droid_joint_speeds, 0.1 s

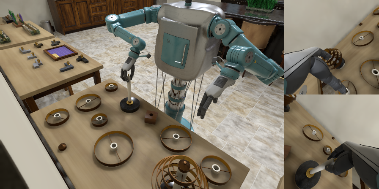R joints 85 35 -103 124 36 -82 97, 427 -98 984, -1 1 -100, 100 2 0, 14, tips 15 31 124, 21 61 125, 4 60 125. L joints 14 64 9 118 60 -84 22, 438 420 1096, 0 0 -100, -100 0 0, 96, tips 15 12 123, 21 -106 124, 4 -106 125. Torso joints 386. Base. Camera 975 598 1542, -55 -57 -61, -73 69 1

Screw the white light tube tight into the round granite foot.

[-0.32, -0.65, 0.37, -0.51, 0.39, -1.39, 1.54, 1.00, 0.000, 0.000, 0.000, 0.000, 0.000, 0.000, 0.000, 0.000, 0.000, 0.01, 0.00, -0.01, 0.02, 0.00, -0.01, 0.02, 0.00, 0.000, 0.000, 0.000, 0.000, 0.000, 0.000, 0.000, 0.000, 0.000, -0.001, 0.000, 0.000, 0.00]
